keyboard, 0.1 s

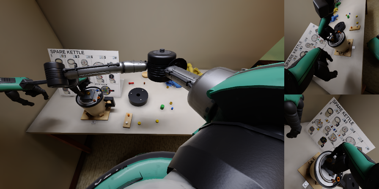R -295 397 332, 1 100 2, -30 -1 95, 12, tips 14 27 125, 17 62 125, 7 45 70, -10 41 62, -22 40 56. L -447 370 257, -1 100 0, -75 0 -66, 22, tips 15 -21 124, 15 -73 125, 6 -43 74, -10 -40 66, -21 -39 60. Base. Head -32 48. Camera 567, 2 77 63, 100 -3 0

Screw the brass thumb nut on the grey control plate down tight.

R> x7 thumb -4 3 0 index 3 -2 0
